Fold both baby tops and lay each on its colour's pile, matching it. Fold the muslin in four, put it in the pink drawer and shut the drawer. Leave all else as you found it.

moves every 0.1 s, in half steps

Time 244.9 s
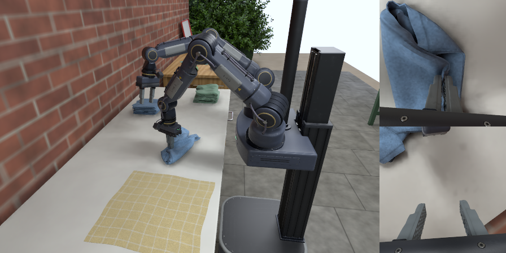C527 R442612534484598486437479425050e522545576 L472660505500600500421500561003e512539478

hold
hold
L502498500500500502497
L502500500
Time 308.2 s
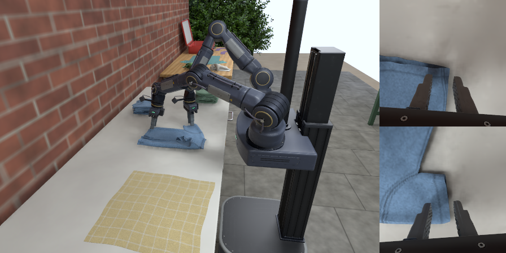C527 R497661569503600494467506594032e535537591 L442662563475597499515505599030e507575511

R502514502 L500516500
R502506500 L500508498
R502504498 L502506498
R502506498
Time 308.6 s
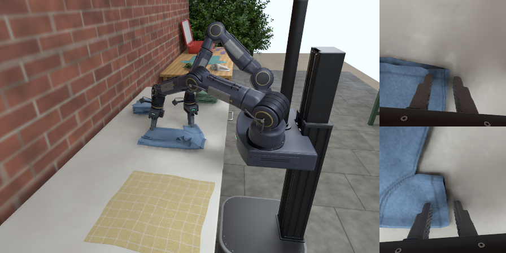C527 R497664569503600494467506594032e533539591 L442663563475597499515505599030e507577511

R502504498
R502504498
hold
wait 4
R502504498500500500492 L501506496500500500492
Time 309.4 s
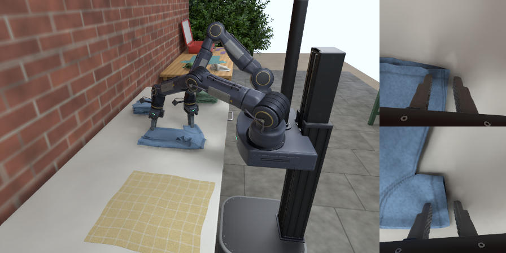C527 R497664569503600495467506594032e533539590 L442663563475597499515505599030e507577511

R501502496
R503502493 L501506492
R505502491 L500506490500500500492
R504502489 L502506489500502500492
